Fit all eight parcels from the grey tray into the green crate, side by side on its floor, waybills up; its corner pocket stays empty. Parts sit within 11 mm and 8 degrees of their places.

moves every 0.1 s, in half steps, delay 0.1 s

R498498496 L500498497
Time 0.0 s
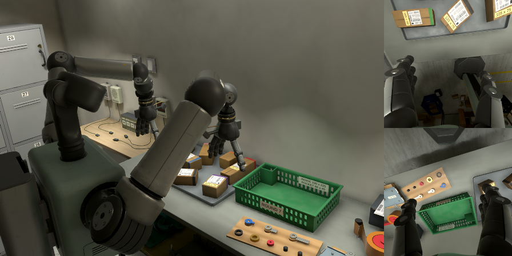C522 R521644534500600499445501583126t500425645i523574647m500574647r477574647e503564459 L445650610500600500555501417126t500576645i523426647m500426647r477426647e377560578

R498496496 L500494497
R500488497e499492504 L500486497e504488501
R500476497e500478506 L498474496e504476501
R498464496e500468506 L498464496e506466503
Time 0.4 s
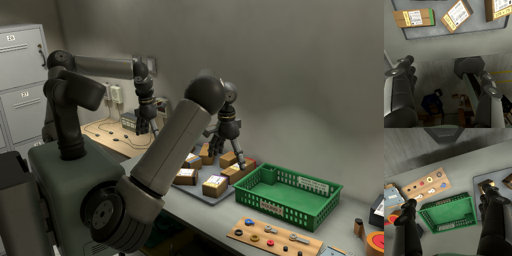C522 R521643534500600499445501583126t500425645i523574647m500574647r477574647e503563459 L445648610500600500555501417126t500576645i523426647m500426647r477426647e377559577

R498456496e497462506 L498456496e506460500
R498446496e495456506 L500446497e507454498
R498448496e495456506 L500446497e507454498
R498452496e497460506 L498452496e506458500
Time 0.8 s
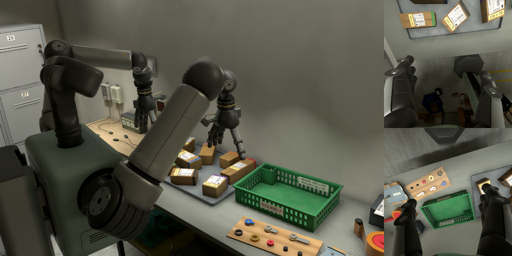C522 R521632534500600499445501583126t500425645i523574647m500574647r477574647e502554459 L445638610500600500555501417126t500576645i523426647m500426647r477426647e377550577

R500456497e497462506 L498454496e506458500
R500460497e500464506 L500458497e506460503
R500460497e500462506 L500460497e507462504
R500456497e499460504 L500456497e506458503
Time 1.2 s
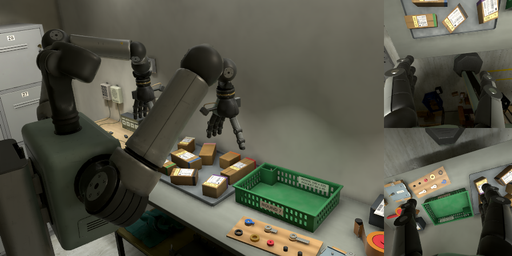C522 R521623534500600499445501583126t500425645i523574647m500574647r477574647e502545459 L445629610500600500555501417126t500576645i523426647m500426647r477426647e377541577

R498456496e499460504 L498456496e504458501
R498456496e499460504 L498456496e504458501
R498458496e499462504 L498456496e506458503
R498458496e500462506 L500456497e506460503
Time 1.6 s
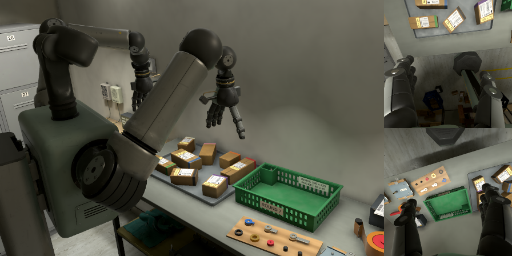C522 R521614534500600499445501583126t500425645i523574647m500574647r477574647e502536459 L445619610500600500555501417126t500576645i523426647m500426647r477426647e377532577

R498458496e500462506 L500456497e507460501
R500458497e499462504 L500458497e507458501
R498458496e499462504 L498456496e507458501
R498456496e499462504 L498456496e506460503
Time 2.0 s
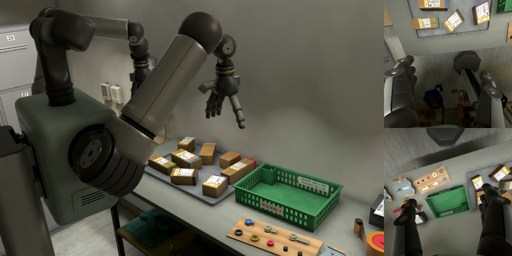C522 R521605534500600499445501583126t500425645i523574647m500574647r477574647e502527459 L445610610500600500555501417126t500576645i523426647m500426647r477426647e377523577

R498460496e500464506 L498460496e504462504
R498468496e503466505 L498468496e506464505
R498482496e503478505 L498480496e506476505
R500492497 L500490497
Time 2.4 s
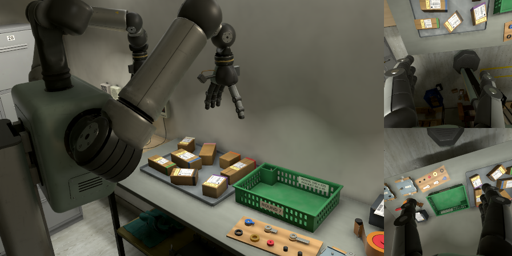C522 R521597534500600499445501583126t500425645i523574647m500574647r477574647e503518459 L445603610500600500555501417126t500576645i523426647m500426647r477426647e377514577

hold
hold
hold
hold
hold
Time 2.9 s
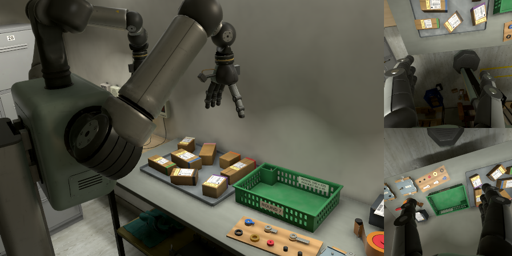C522 R521597534500600499445501583126t500425645i523574647m500574647r477574647e503517459 L445602610500600500555501417126t500576645i523426647m500426647r477426647e377513578

B501501494
B504504484
B507507471
B509510461
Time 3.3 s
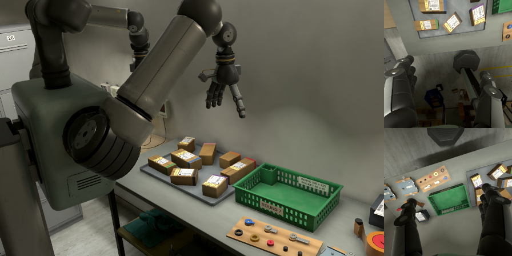C522 R522597532500600499447501585126t500425645i523574647m500574647r477574647e503517458 L448602610500600500554501416126t500576645i523426647m500426647r477426647e380513579

B511512451
B513513442
B515515434
B517516428
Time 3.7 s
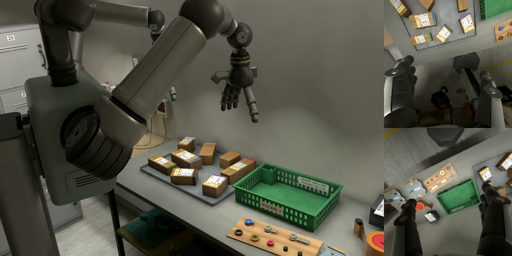C522 R534597522500600499459501591126t500425645i523574647m500574647r477574647e504517451 L471602609500600500541500409126t500576645i523426647m500426647r477426647e399513588

B518517423
B518517422
B518518422
B517517425
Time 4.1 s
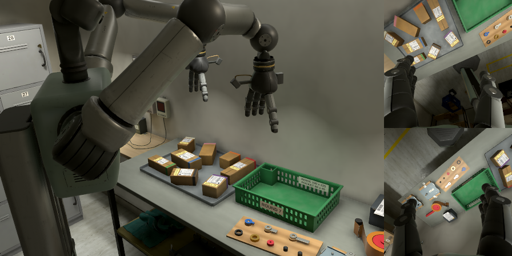C522 R548597501499600499481501598126t500425645i523574647m500574647r477574647e502517439 L507602600500600500519501402126t500576645i523426647m500426647r477426647e432513596

B517516427
B516515433
B514514438
B512512447
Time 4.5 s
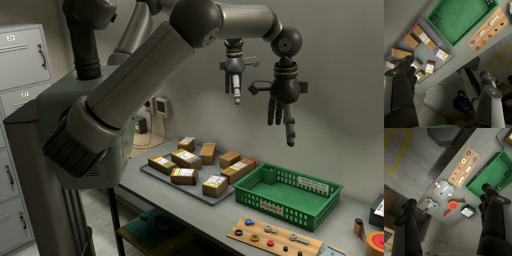C522 R556597478499600499503501600126t500425645i523574647m500574647r477574647e499517427 L538602584500600501497501400126t500576645i523426647m500426647r477426647e464513597

B510510456
B507508467
R494498498 B504505479
B502503490
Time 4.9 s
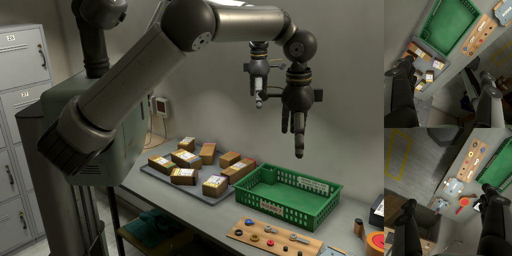C522 R560597463499600499517501599126t500425645i523574647m500574647r477574647e495517421 L556602571500600501484501401126t500576645i523426647m500426647r477426647e484513594

hold
hold
hold
hold
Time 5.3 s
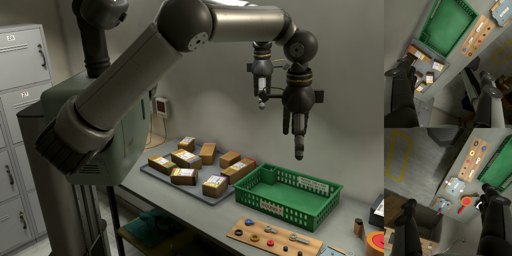C522 R559597462499600499519501598126t500425645i523574647m500574647r477574647e494516420 L557602569500600501482501402126t500576645i523426647m500426647r477426647e486513593

hold
hold
hold
hold
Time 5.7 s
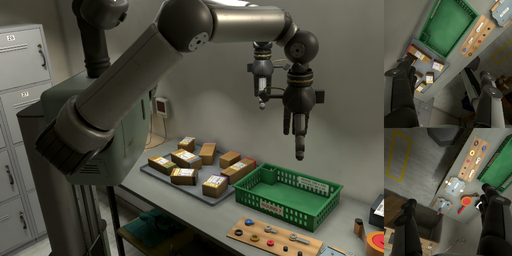C522 R560597461499600499519501598126t500425645i523574647m500574647r477574647e494517421 L558602569500600501482501402126t500576645i523426647m500426647r477426647e486513593

E506504
E526517
E555536
E576549
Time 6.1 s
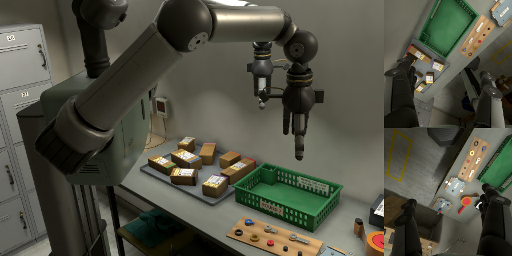C522 R559597462499600499519501598126t500425645i523574647m500574647r477574647e494517421 L558602569500600501482501402126t500576645i523426647m500426647r477426647e486513593

E578550
E556537
hold
hold
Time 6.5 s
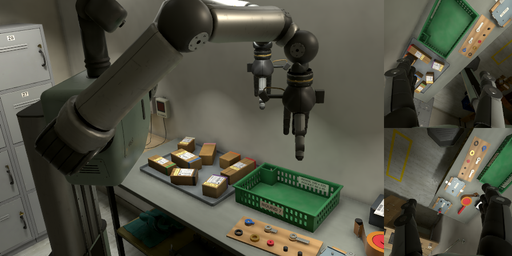C522 R559597462499600499519501598126t500425645i523574647m500574647r477574647e494517421 L558602569500600501482501402126t500576645i523426647m500426647r477426647e486513593

hold
hold
hold
hold
L486524516500494500500t500499500i500501500m500501500r500501500
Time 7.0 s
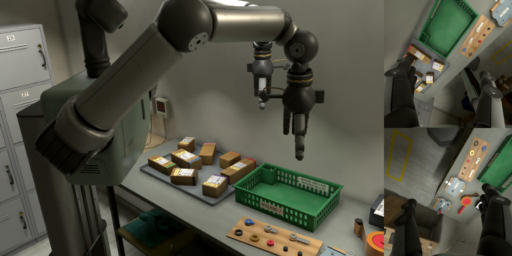C522 R559597462499600499519501598126t500425645i523574647m500574647r477574647e494517421 L558602569500600501482501402126t500576645i523426647m500426647r477426647e486513593

L474552538500488500500t500495500i500505500m500505500r500505500
L463574557500484500500t500492500i500508500m500508500r500508500
L456586571500480500500t500490500i500510500m500510500r500510500
L451588578500476500500t500490500i500510500m500510500r500510500
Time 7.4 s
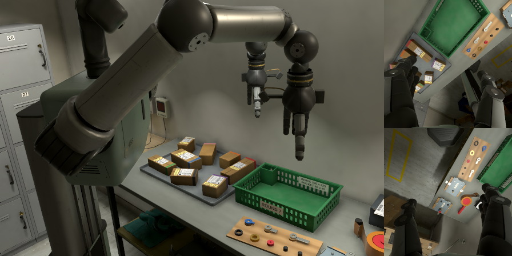C522 R559597461499600499519501598126t500425645i523574647m500574647r477574647e494517421 L552615579500600501491501400119t500570645i523433647m500433647r477433647e484519601

L449582580501474498500t500491500i500510500m500510500r500510500
L446578583501472498500t500493500i500511500m500511500r500511500
L447572585502472501500t500494500i500511500m500511500r500511500
L445570589502472501500t500494500i500504500m500504500r500504500
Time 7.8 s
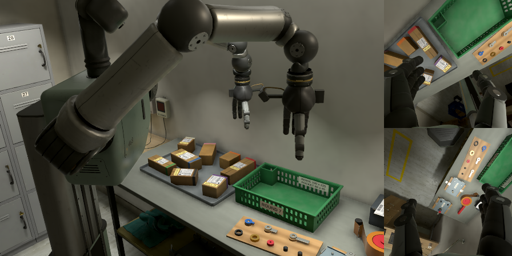C522 R559597462499600499519501598126t500425645i523574647m500574647r477574647e494517421 L542633597500600500511500401097t500560646i523445647m500445647r477445647e475533615

L445566591502472501500t500493500i500504500m500504500r500504500
L442562592502472501500t500496500i500500499m500500499r500500499
L440560593502470501500i500505500m500505500r500505500
L438556597501468498500t500501499i500501500m500501500r500501500
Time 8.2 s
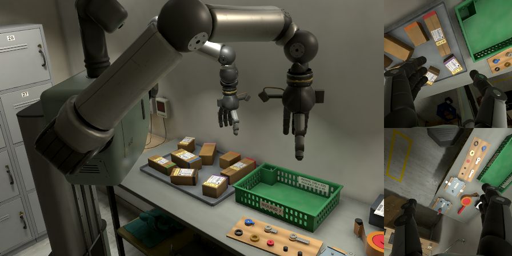C522 R559597462499600499519501598126t500425645i523574647m500574647r477574647e494517420 L530648618499600500532500405087t500554646i523450646m500450646r477450646e465540621

L438554597501470498500t500498499i500501500m500501500r500501500
L440550600502470501500t500497500i500501500m500501500r500501500
L439548602502468501500t500488500i500506500m500506500r500506500
L439546602500468500500t500498500i500499500m500499500r500499500
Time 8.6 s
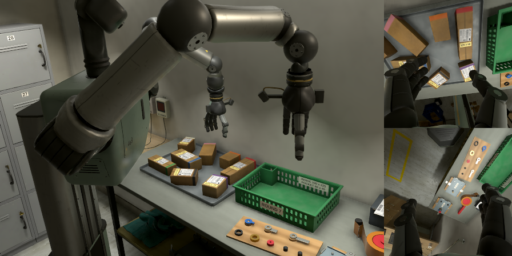C522 R559597461499600499519501598126t500425645i523574647m500574647r477574647e495517420 L517660640500600500554500416083t500553645i523452647m500452647r477452647e460541622

L438544599500470500500t500499500i500499500m500499500r500499500
L437542601502468501500i500497500m500497500r500497500
L437540601503468499500
L437538601503472499500
